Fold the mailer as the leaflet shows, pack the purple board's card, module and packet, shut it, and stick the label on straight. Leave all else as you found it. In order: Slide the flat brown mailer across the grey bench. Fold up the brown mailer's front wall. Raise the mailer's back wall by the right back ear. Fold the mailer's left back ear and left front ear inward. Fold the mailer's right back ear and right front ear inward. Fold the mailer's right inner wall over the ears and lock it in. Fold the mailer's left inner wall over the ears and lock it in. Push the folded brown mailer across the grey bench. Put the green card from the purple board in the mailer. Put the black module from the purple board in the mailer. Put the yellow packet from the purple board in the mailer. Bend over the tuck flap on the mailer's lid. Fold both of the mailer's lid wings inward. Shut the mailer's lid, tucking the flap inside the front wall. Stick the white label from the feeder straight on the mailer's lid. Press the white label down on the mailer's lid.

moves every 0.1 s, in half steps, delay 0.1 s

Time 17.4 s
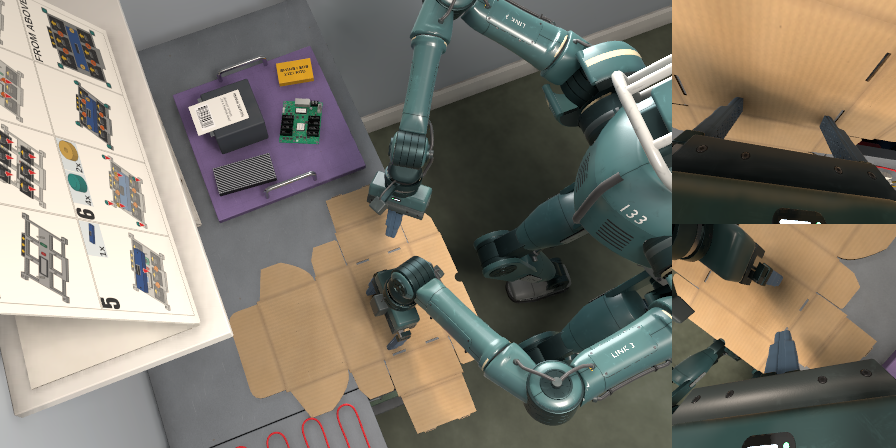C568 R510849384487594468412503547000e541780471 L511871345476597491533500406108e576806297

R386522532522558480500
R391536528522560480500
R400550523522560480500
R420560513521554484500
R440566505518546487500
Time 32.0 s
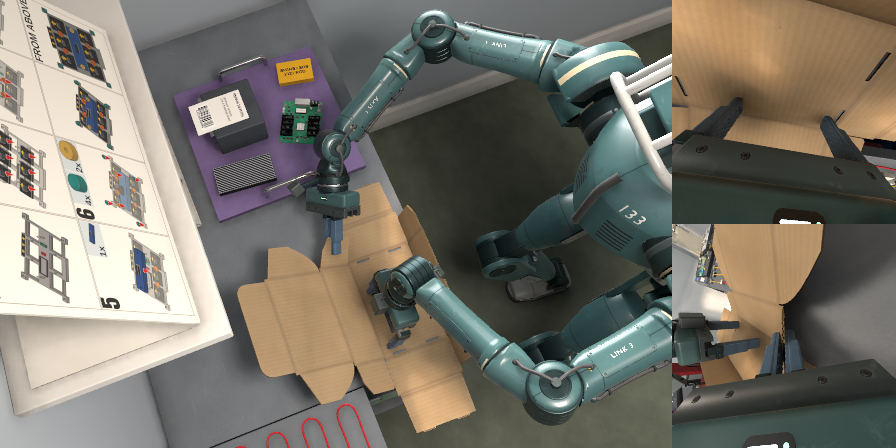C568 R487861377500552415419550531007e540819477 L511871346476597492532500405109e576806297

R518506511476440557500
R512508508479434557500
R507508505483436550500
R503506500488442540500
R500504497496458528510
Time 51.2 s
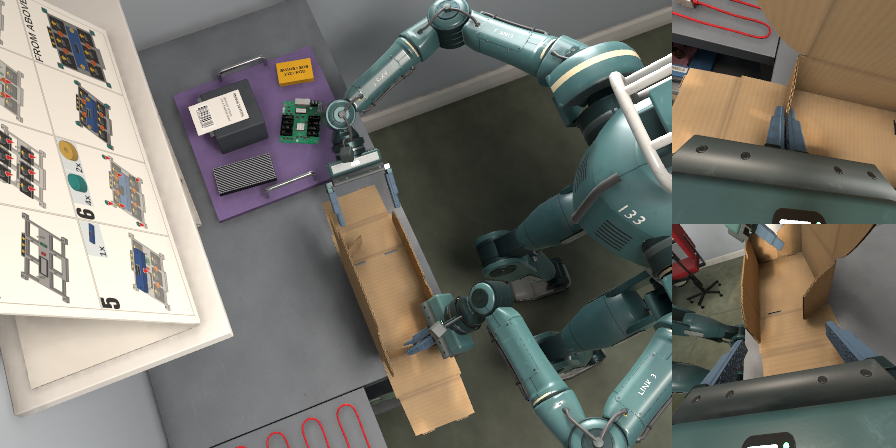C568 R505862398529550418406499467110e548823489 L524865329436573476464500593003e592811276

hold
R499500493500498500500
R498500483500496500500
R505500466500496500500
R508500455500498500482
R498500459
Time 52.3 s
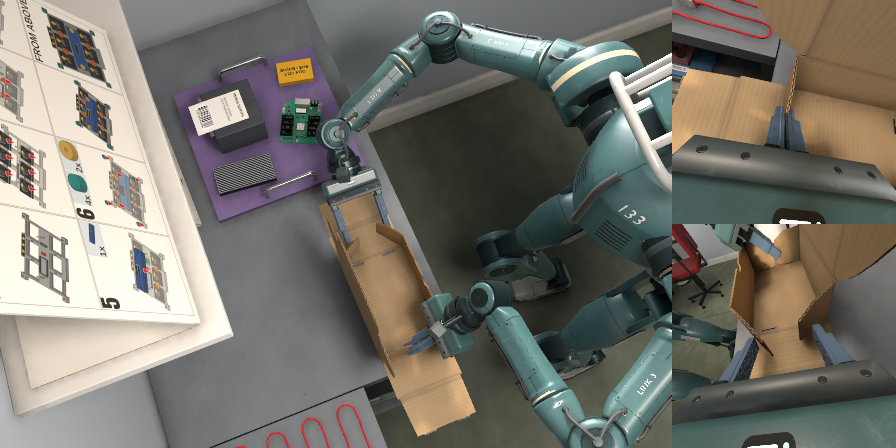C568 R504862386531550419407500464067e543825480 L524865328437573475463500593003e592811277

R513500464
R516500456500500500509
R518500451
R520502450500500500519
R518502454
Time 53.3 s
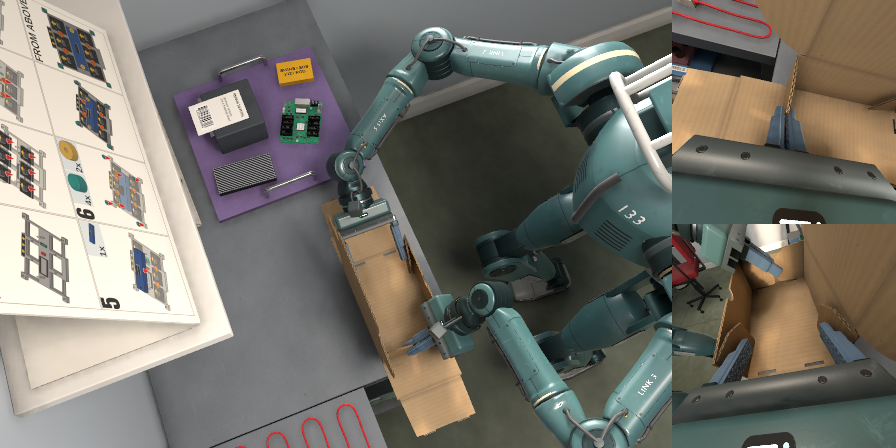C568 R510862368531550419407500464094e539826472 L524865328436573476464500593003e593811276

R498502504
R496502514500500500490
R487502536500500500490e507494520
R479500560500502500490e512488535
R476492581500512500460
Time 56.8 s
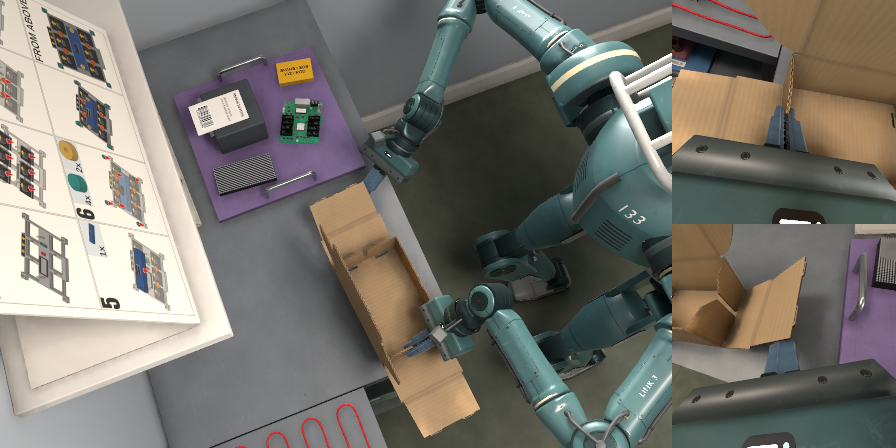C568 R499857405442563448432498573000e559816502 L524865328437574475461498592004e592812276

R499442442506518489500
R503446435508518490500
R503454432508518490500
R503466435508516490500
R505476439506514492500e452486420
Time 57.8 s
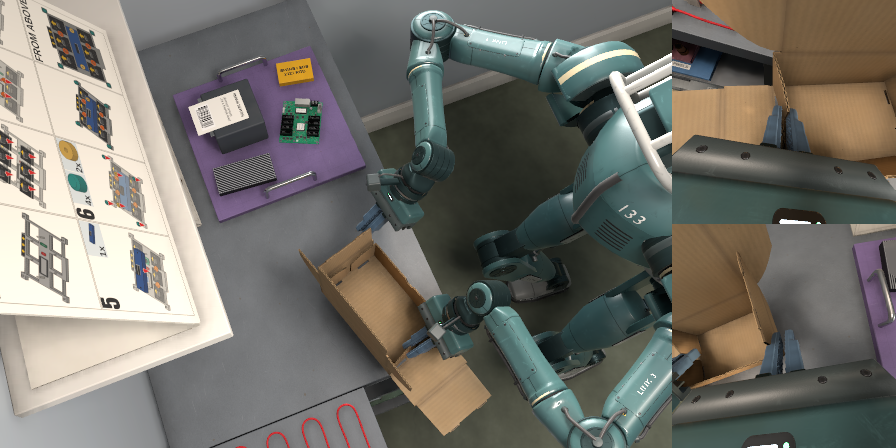C568 R501841380442576471455499589014e536813469 L523865328438574474461500592009e592811277

R506512473505516488527 L502506509
R509518471502510487500
R510524472501502489516
R511526476
R514528477499496493505
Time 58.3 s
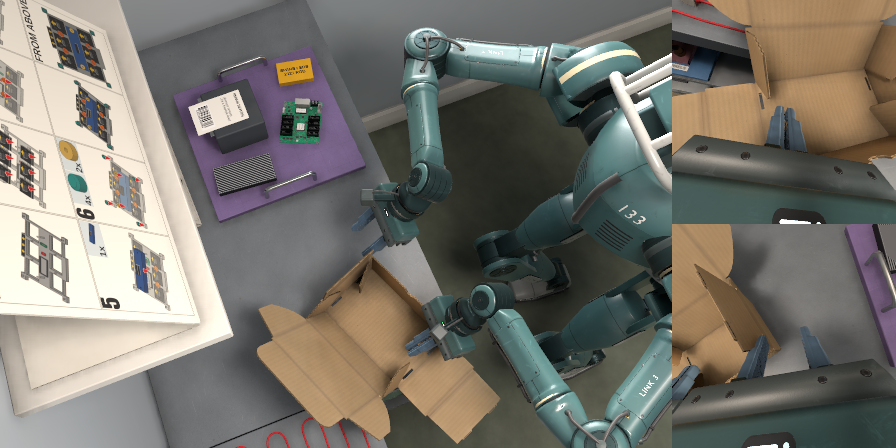C568 R500845376444580481465498594049e533813460 L525865328437574477465500594003e593811276

R507534483
R502542487499498496505
R502546487
R502546487502498496495
R502550490
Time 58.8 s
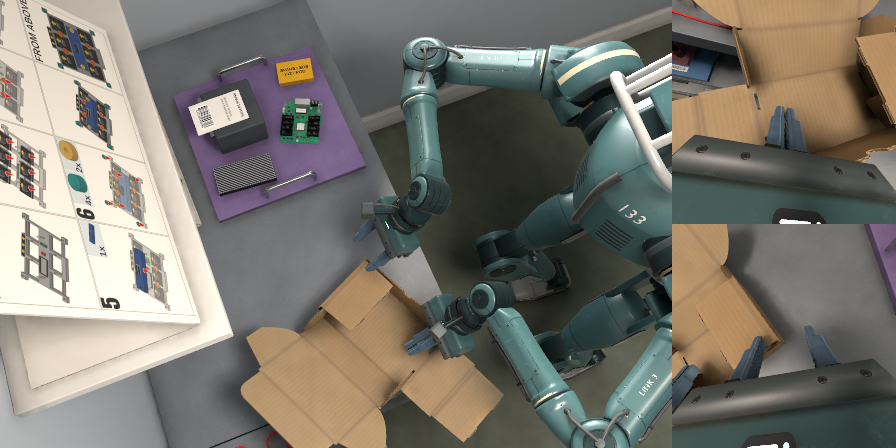C568 R501851372445581479465500594055e533817458 L524865328437574476465500594003e593811276

R500558494505498493493
R496568498506498489500
R493582504511498485494
R491588508514498482500
R485594516516502482489
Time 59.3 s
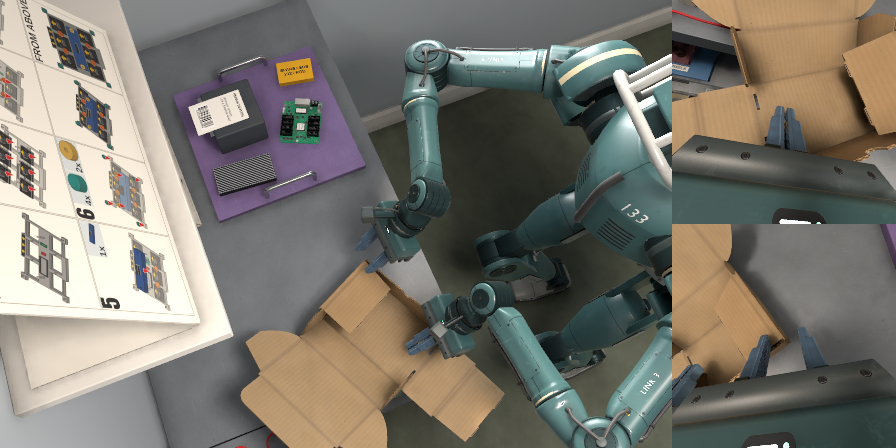C568 R502852370448581475462504593037e534818458 L525865328437574475464500593003e592812277

R493506498500500500500 L493506498501500499500
R491506502501502504505
hold
L499502499497500503500
hold
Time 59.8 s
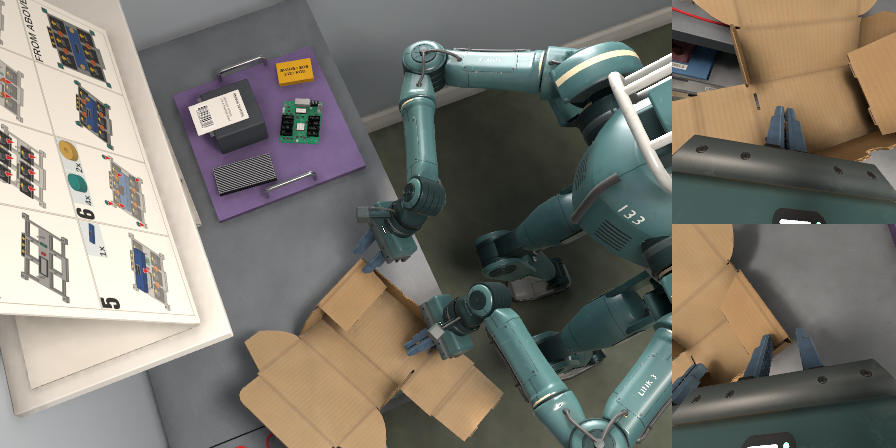C568 R501852369448581474462505592037e534818458 L524866328438575476464500593003e593812276

hold
R501486504503498500500
R504466510504494499500
R506452519507480499497
R507448523510464496500
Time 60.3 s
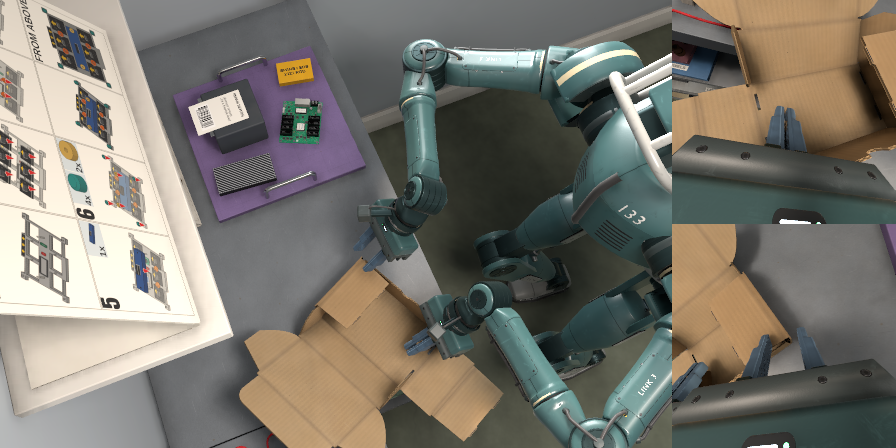C568 R501848371449582474459503591037e534815460 L524865328438574476464500593003e593811276

R507450523510460496500
R506460519509466498500
R504478510506480497500
hold
R500500500500498500500
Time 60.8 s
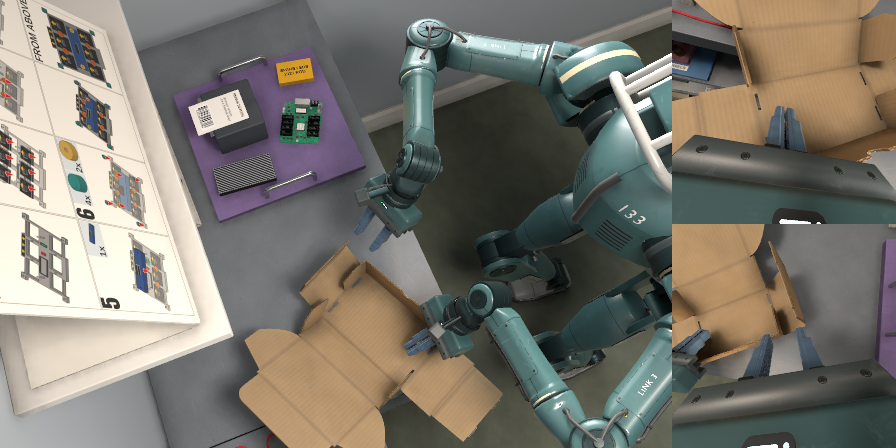C568 R503838375459585468437499577034e535810466 L524865328438574476464500593003e593811276

hold
hold
R500510470512494486496
R503518438526488472500
R509530417532484463500
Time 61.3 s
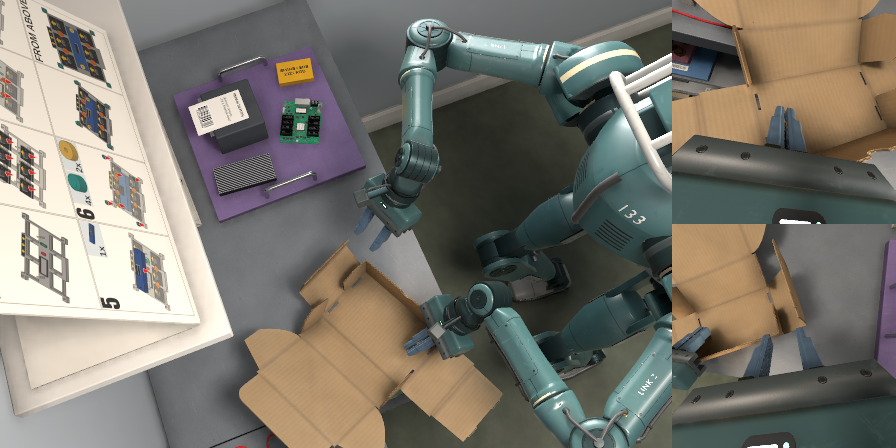C568 R503839371465589471434498575030e532809456 L524865328438574476464500593003e593811276

R508544423530484468500
R508562449518488478500
R505574476
R503570494501500499500
R503556497
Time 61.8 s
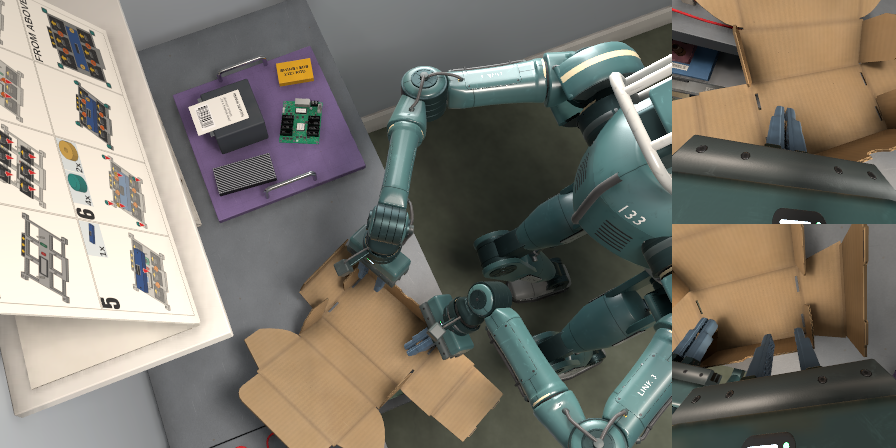C568 R505851358487598485426500568030e532811438 L524866328438574476464500593003e593811276

R510532508499502501500
R517512519499506501500
R523500528500516500500
R527500530500524500500
R531502531500530500500
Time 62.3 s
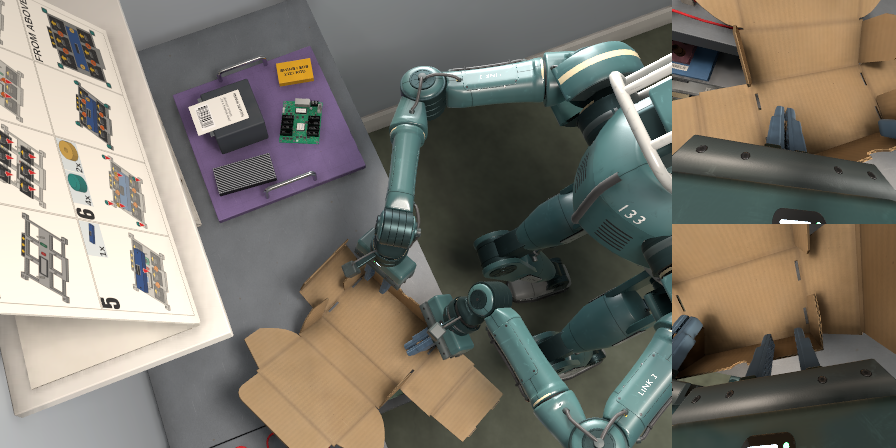C568 R509858361485598486432500573030e532815444 L524865328438574476464500593003e593811276

R535502533500534500500
R537502532501536499500
R538500527500534497500
R533500522499528499500
R525500515500522500500
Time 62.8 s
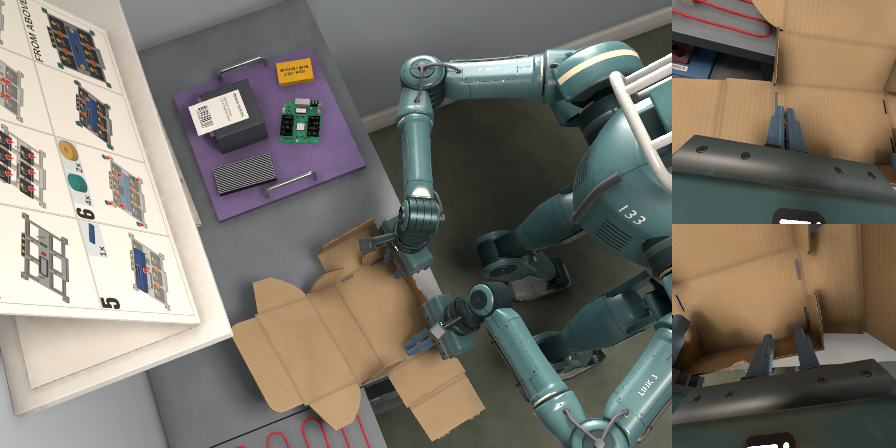C568 R519859369481598491457500590030e532816449 L524865328437574476464500593003e593811276

R517502509501514499500
R507500505501508499500
R485484498
R461464492501500499500
R442444490502500496500
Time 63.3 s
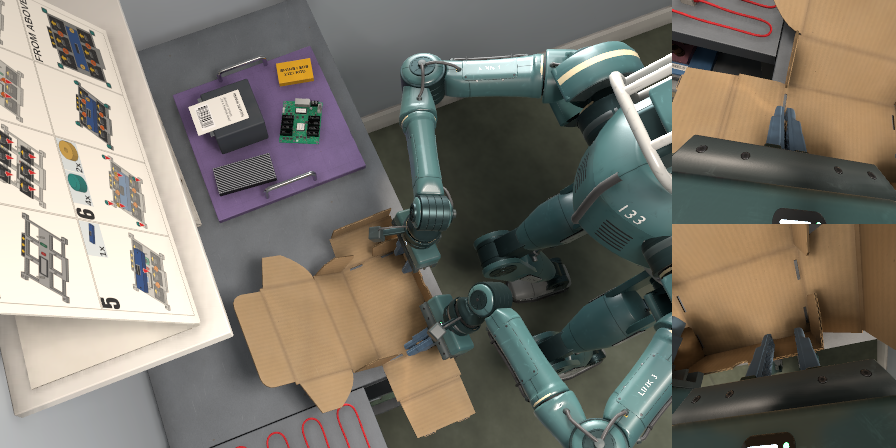C568 R519856371481598493465499594030e532814449 L524865328438574476464500593003e593811276

R431436492503502494500
R419450497510506496500
R408472500516508497500
R405494502517510498500
R411506502517510498500
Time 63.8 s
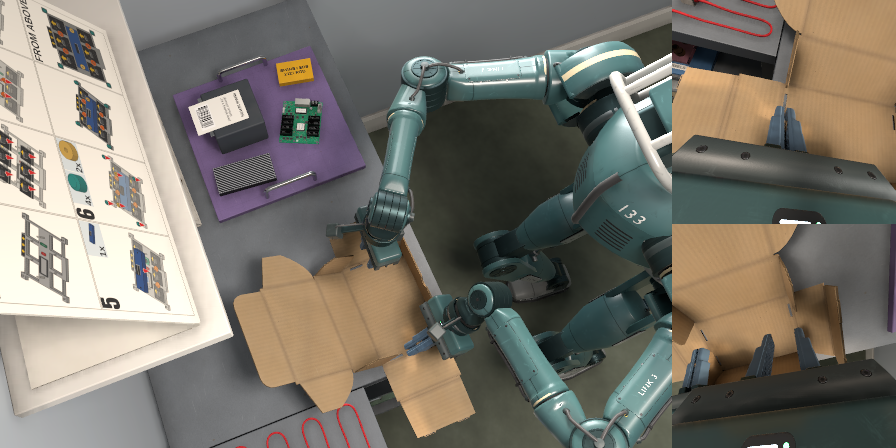C568 R499845370486599502469493595030e532805437 L524865328438574476464500593003e593811276

R428516501511508501500
R446520497507504502500
R469516498
hold
hold
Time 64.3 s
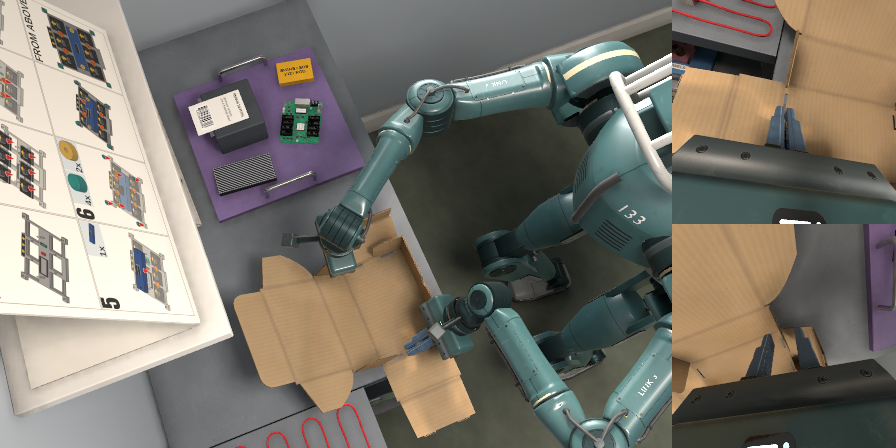C568 R486848370487599510473486595030e533804427 L524865328438575476464500593003e593811276

R499500499
hold
hold
R496512496498494486500
R492524491497490470492
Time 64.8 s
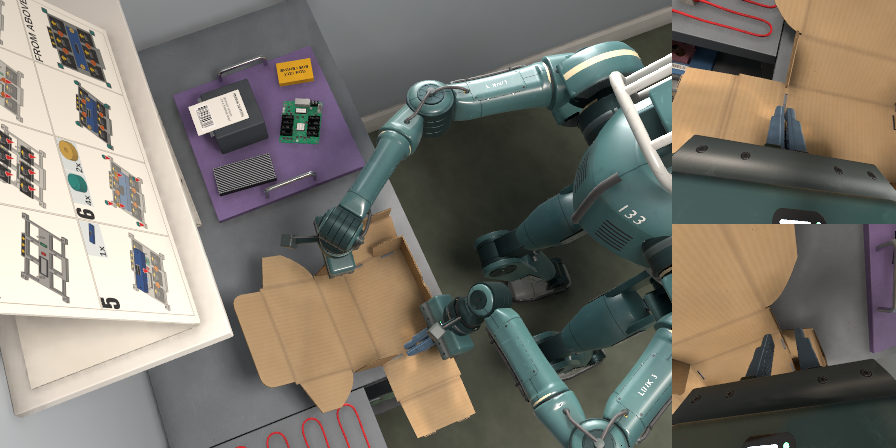C568 R485848369487599510473487595030e534805425 L524865328438574476464500593003e593811276

R493536493497490467500
R500538497498494474490
R501532501499496484500
R501520501497498494484
R500508500499498499500
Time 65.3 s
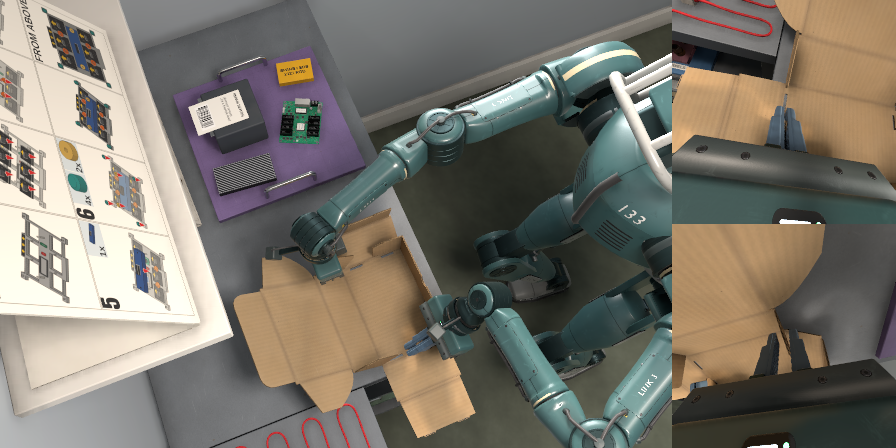C568 R485856368509599508464496593012e538807412 L524865328438575476464500593003e593811276

R499502499
R500500497500502506500
R506498497501504513500 L500504500500500500523
R514498501502510523500
R521498500504516531500 L499504499
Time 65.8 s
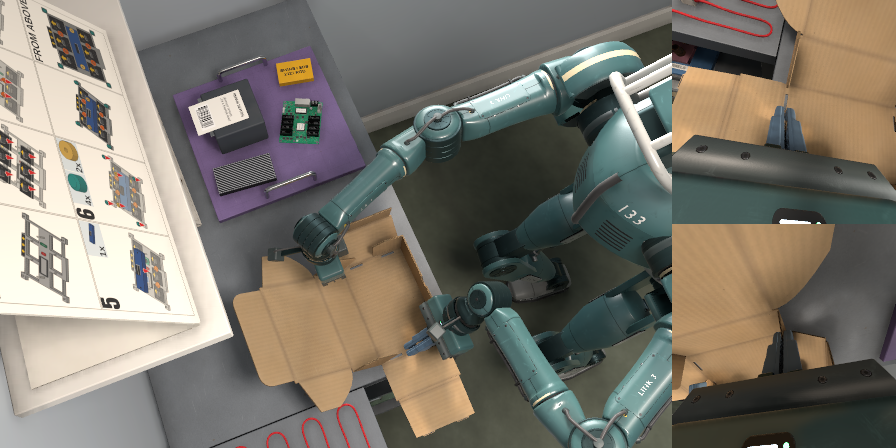C568 R486856368503600507466494594002e535808421 L524866328438575476464500593007e593812276

R524498500505522538500 L493500493497498503500
R527500497503524543500 L488496487497496506500
R528504499498522545500 L489494488497496506500
R528506501492520548500 L493496493
R528510504488516549500
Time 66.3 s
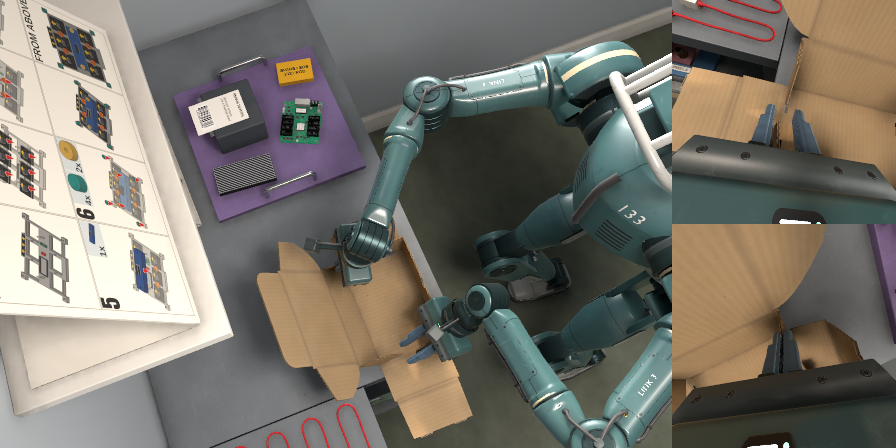C568 R492855368466593512491484598002e532809435 L523865326437573474462501592026e593812276

R528512504483514547500
R525514504482508540500
R521516505484502533500
R517516504487500525500
R513514502491500517500
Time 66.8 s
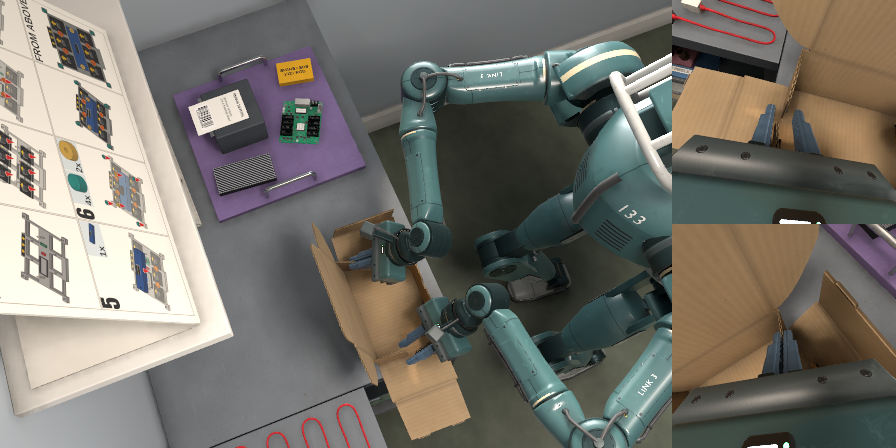C568 R497857370431572504503497600002e532812443 L522865326437573473462501592026e593812276

R508512500495500507500
hold
hold
R501510499 L493496498500504500497
L489492497501508501500
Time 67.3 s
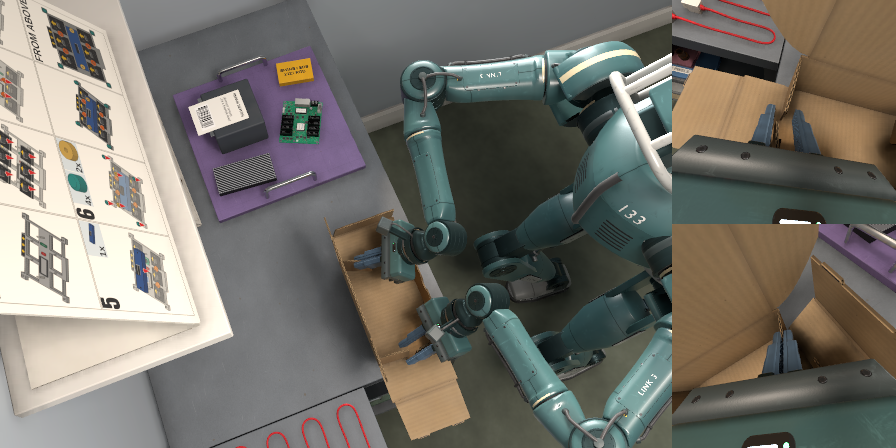C568 R498857370426567502503500600002e532813444 L522865326437573474462501593025e593811276

L488492495501506501492
L492496497
hold
L497500500
L497502500500500500486
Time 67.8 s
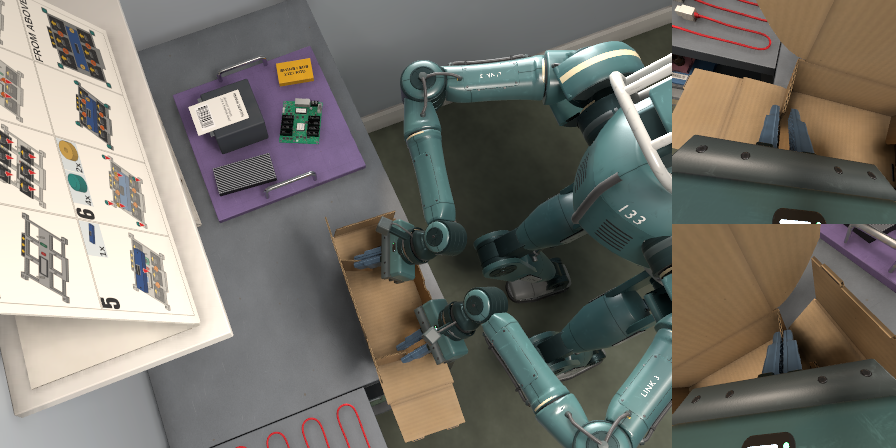C568 R498857370426567502504500600002e532813444 L520863326435572476466500594015e594811275

hold
hold
hold
R503510497499498496500 L497502500
L497502500499498499500
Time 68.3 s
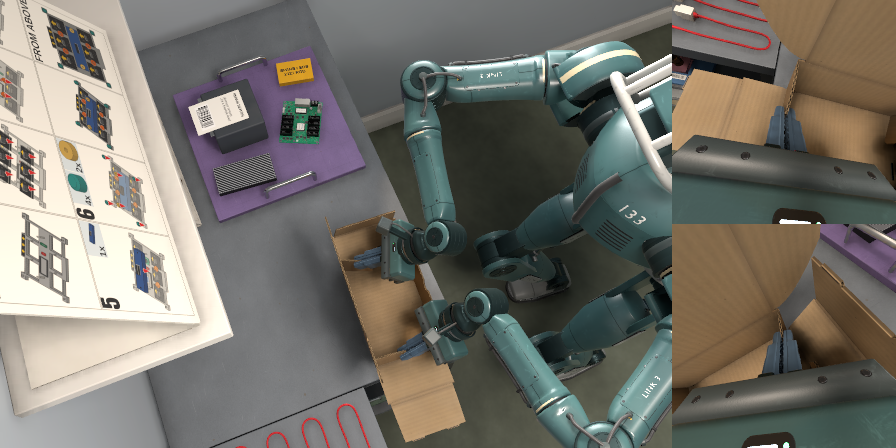C568 R498857370426567502504500600002e532813444 L520863326435573477466499594003e594811275

hold
hold
R501506499500500494514
R503500497500500494524
R501488499
R504470502499498499521 L500502500
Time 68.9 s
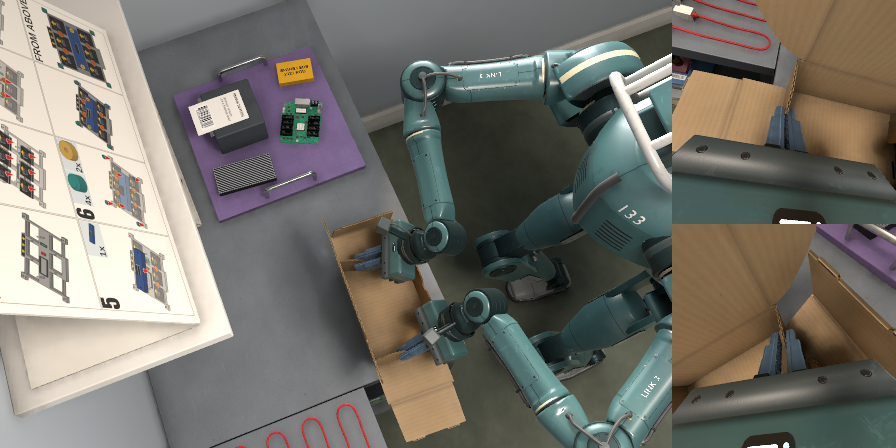C568 R499857370427569502503500600018e532813444 L520863326435573477466500594003e594811275

R514444509493496498500 L500506500500500497500
R523420517483492493500 L500510500502500496500
R527404530465482485500e509468600
R522404542447474477506e526482646
R502428568442470474500e556506681
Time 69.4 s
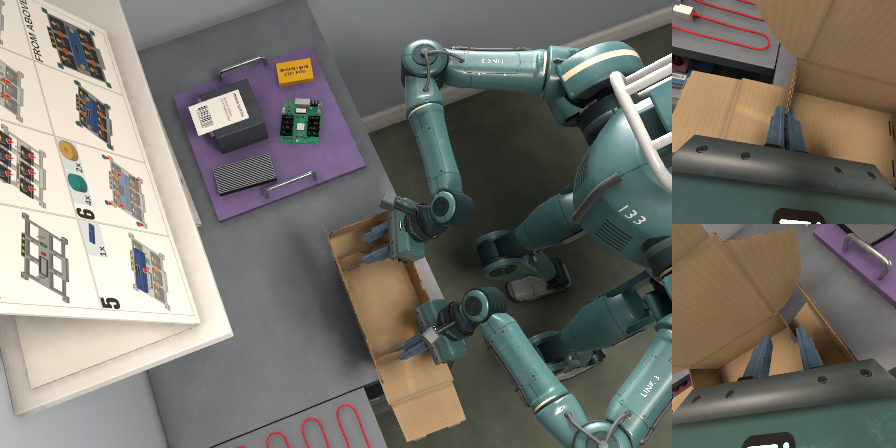C568 R504839375433572482494518598038e534806464 L520864326436573477466499594003e594811275

R480458591443470476500
R462490604447472477500
R455516597453476481500
R457550557460482485500
R468578513467484490500
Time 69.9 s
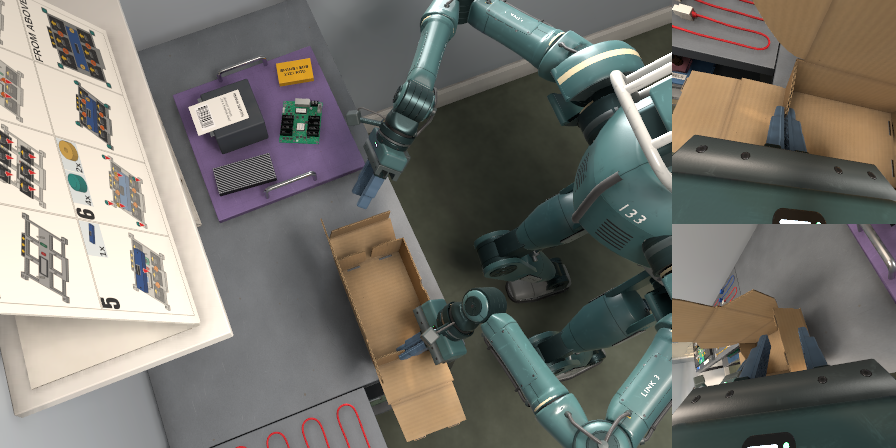C568 R497834398457563436481563575040e556813500 L520864326436573477466499594003e594811275

R483584481479490492500
R490566471488494495500
R497536476
hold
hold
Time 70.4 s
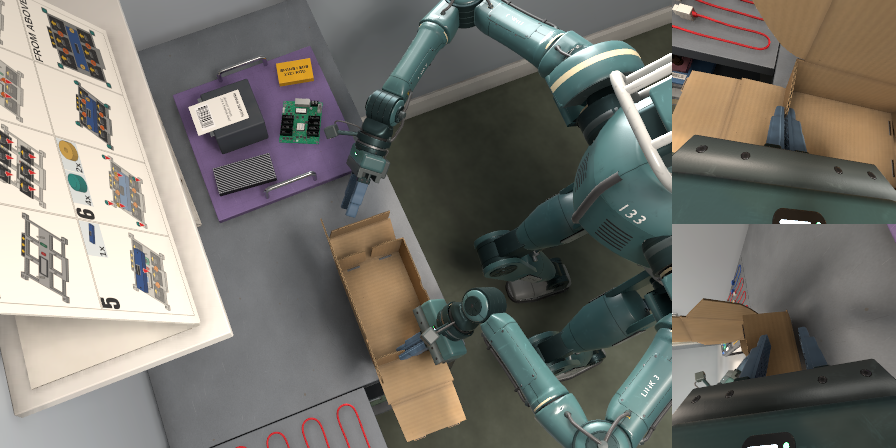C568 R494849394465555424479575563040e555819498 L520864326436573477466500594003e594811275

hold
hold
R494500487500498500497 L501512499
R490502474500494500500
R495500467500494500505 L501514499
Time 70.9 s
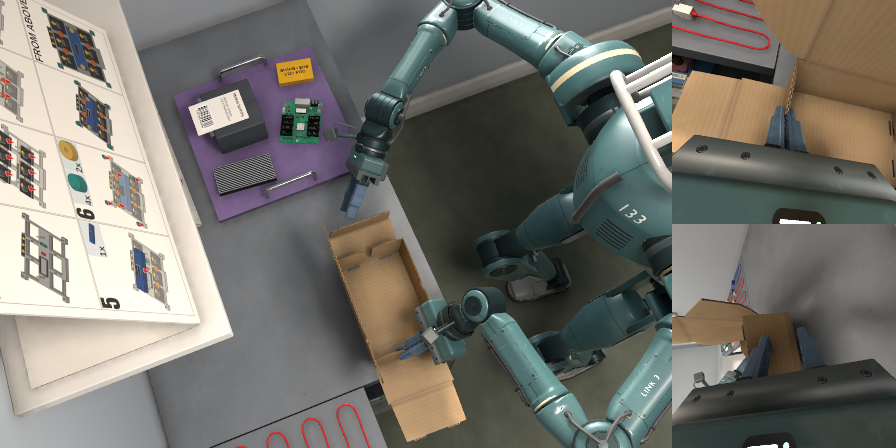C568 R493849391466555423478574563037e554820496 L520864326436573477466500594003e594811275

R502500469500498500511
R510498464e481496479
R515498457500500500506
R517502453
R517506453500500500503
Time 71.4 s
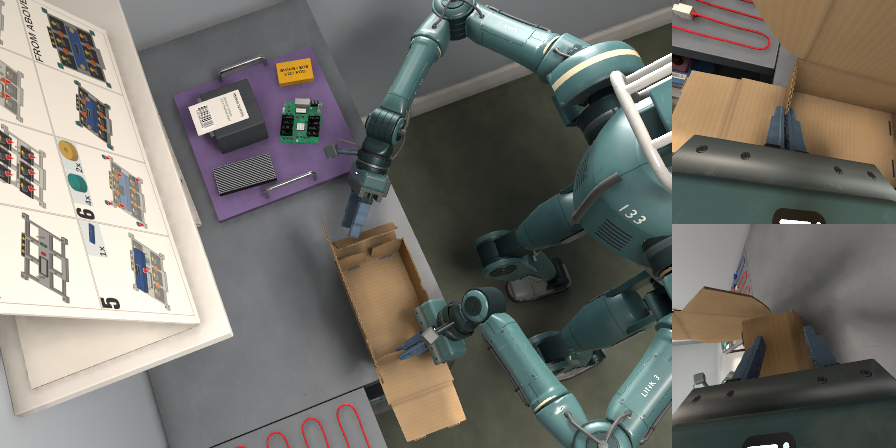C568 R495849381467555423477574563054e549821490 L520864326436573477466500594003e594811275

R517510453503500500500
R516512456507500502500
R513512461524500508500
R510510469540498515497
R505510479551500518500e461468438
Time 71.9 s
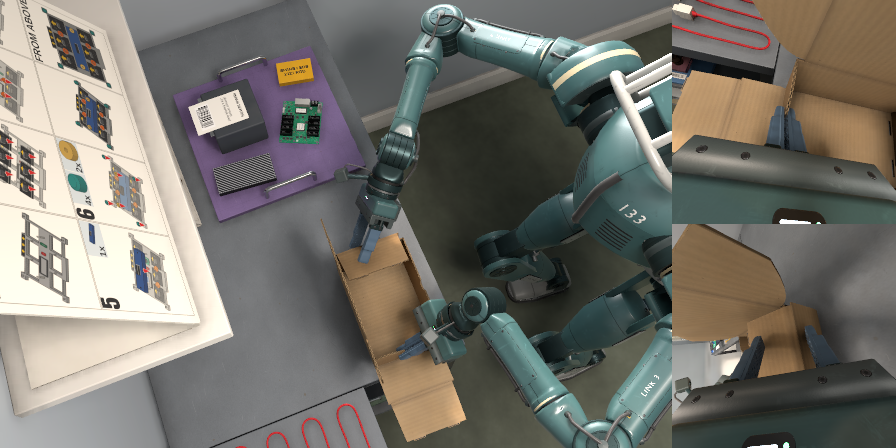C568 R499851371464565433473562574055e542821480 L520864326436573477466499594003e594811275

R502512490553500520503
R500514494556500520500
R500514494551500518500
R500508494533500513500
hold
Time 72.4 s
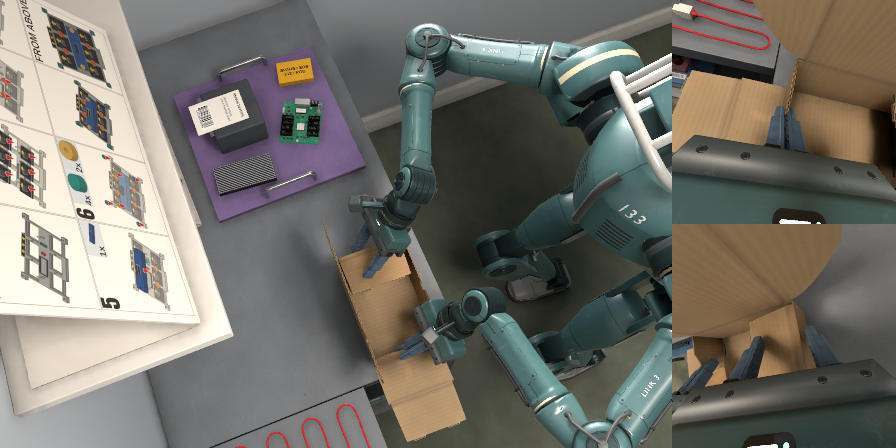C568 R500854369452580465467521592058e534814463 L520864326436573477466499594003e593811276

hold
hold
R499504499
R499504499501500499500
R497504500511500503500 L501516499
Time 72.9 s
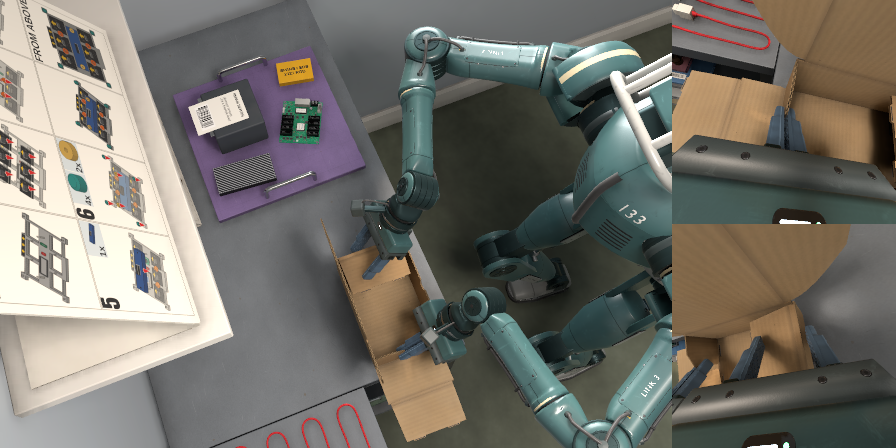C568 R500854369452580466467519592058e534814463 L520864326436573477466499594003e594811275

R494508505531500510500 L501518499
R491516505535500512493 L501522499
R492526500522500504500 L501526499
R492534500509500498488 L501528499
R490538501503500492500
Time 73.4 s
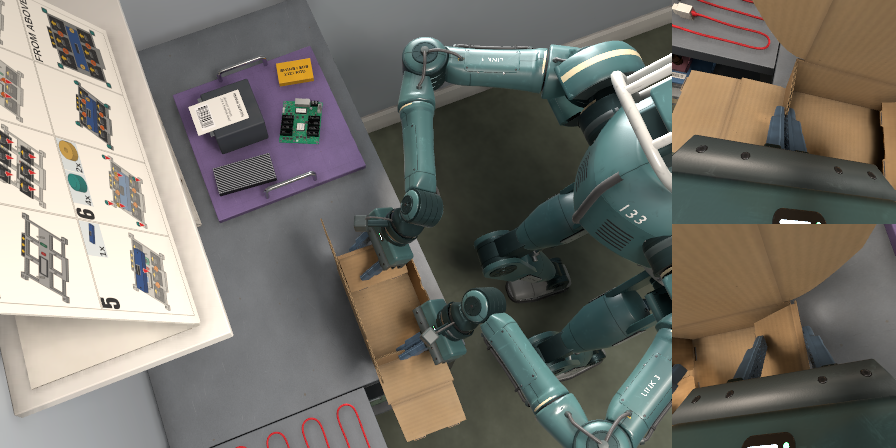C568 R499858369448583481466500594045e532812455 L520864326436573477466499594003e594811275

R491536502502500490492e500506497
R490526504503500492500
R490518507505500493488 L503528497
R490514509
R490506509500500497490 L503524497
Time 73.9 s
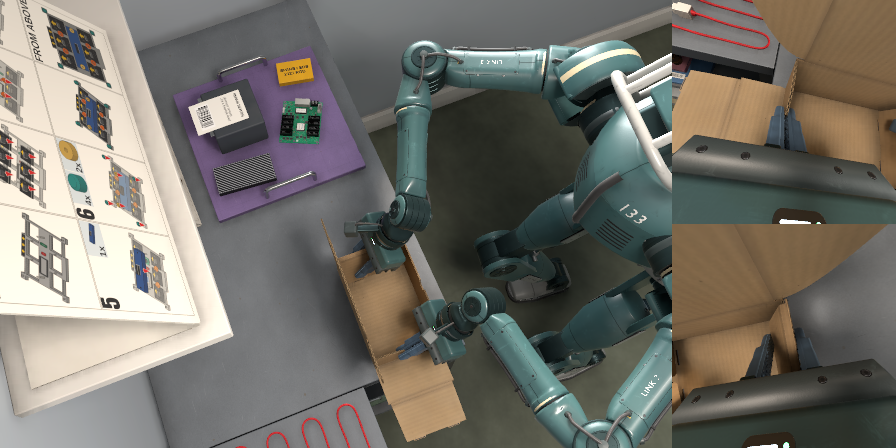C568 R497864371453587483466500594027e532813455 L520864326436573477466499594003e594811275

R489500512500502500490 L503520497
R491498514501502501490 L503518497
R491498514504502502490
R491502511504500502490
R491512508504500502491
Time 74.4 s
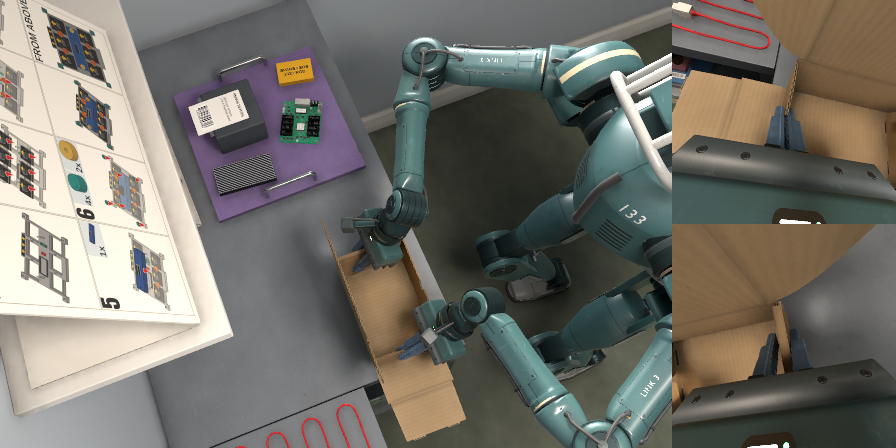C568 R496864372454587482466502594015e533813457 L520864326436573477465499594003e593811276

R493520507504502502492
R494530505504502502500
R494536505
R497538503504500499503
R497532503
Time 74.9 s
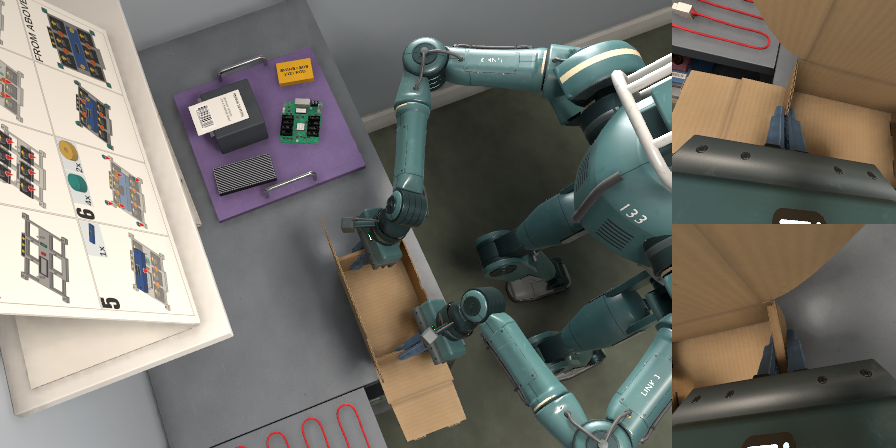C568 R496866373453587483466500594014e533815457 L520864326436573477465500594003e593811276

R496524501
hold
hold
hold
L500510500500500497513
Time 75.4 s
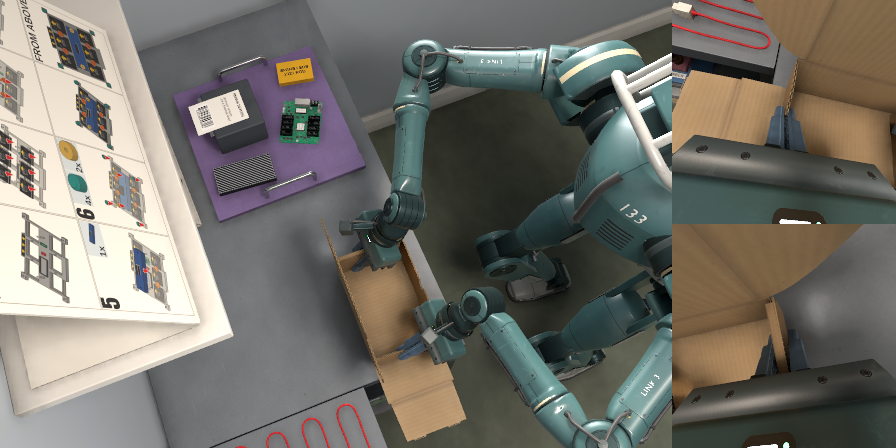C568 R496867373456588484466500594014e533815456 L520864326436573477465500594003e593811276

L497504500500500497517
R494508500 L486496496
R493500501498500507500 L482496495
R493498498 L486500496
R496500498497500506493
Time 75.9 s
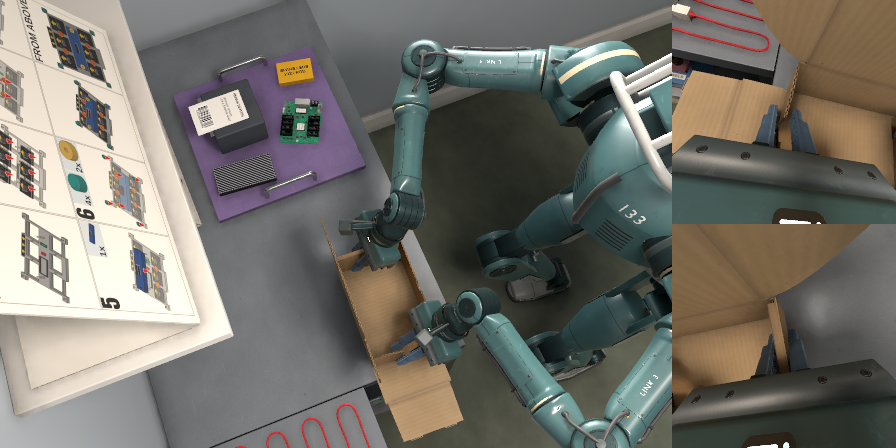C568 R496866373455588484466500594014e533814456 L518864325437574477465500594020e593811276

R499502499498500504500
hold
L499502499
L501498499500500500510
L511472503
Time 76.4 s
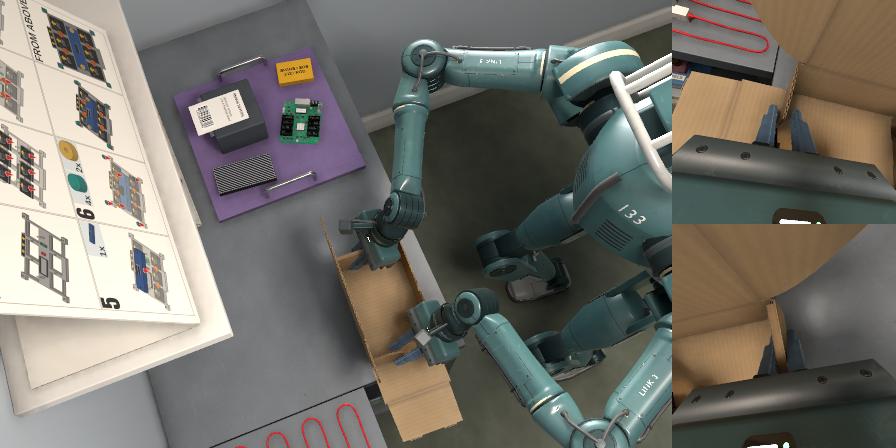C568 R496866373454587484467500594009e533814456 L517864325437574477465500594021e593811276

L525442510e506466492
L540416515e512450489
L553408511499504501482
L571432487497516508500
L587466456498528515500
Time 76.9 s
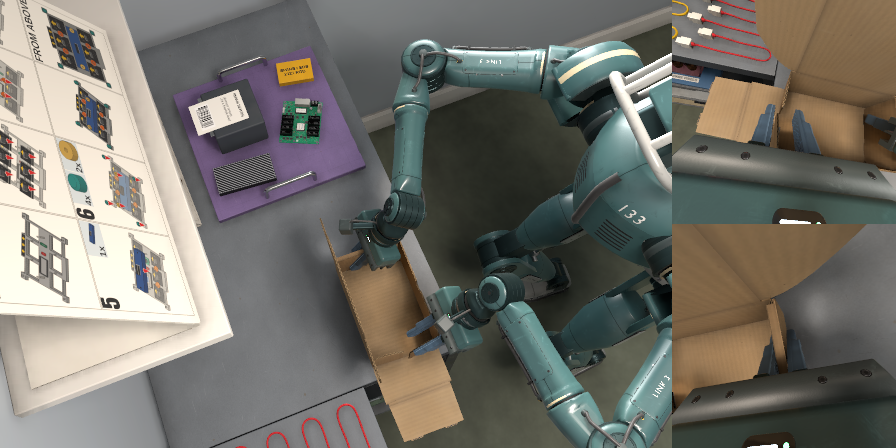C568 R496866373454587483466500594009e533814456 L529845326434572479470500595017e600801271

R500504500 L591498437498534518500
L587514435496536520488
L574540436496538520500
L565568438499538520500
L549568453501530516500
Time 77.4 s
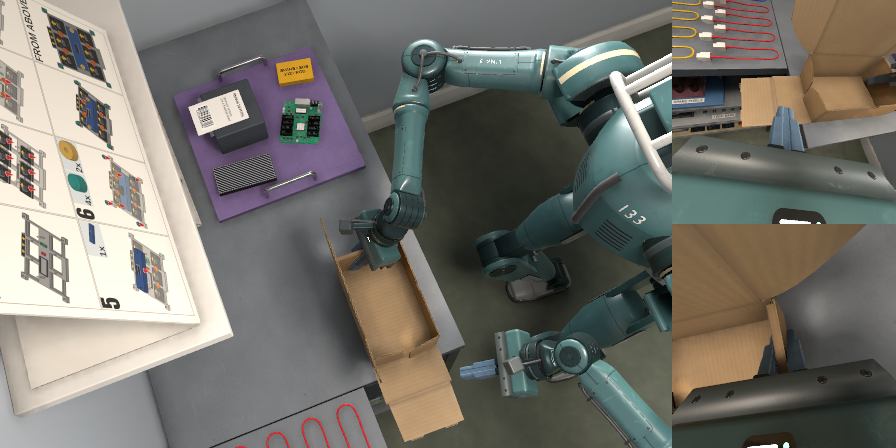C568 R496866373454587483466500594009e533814457 L550851310419559502503500600000e648809257

L528540475501516507500
L510518491500508503500
L505512493501504501500
L505514493501504501500
L505514493501504501500
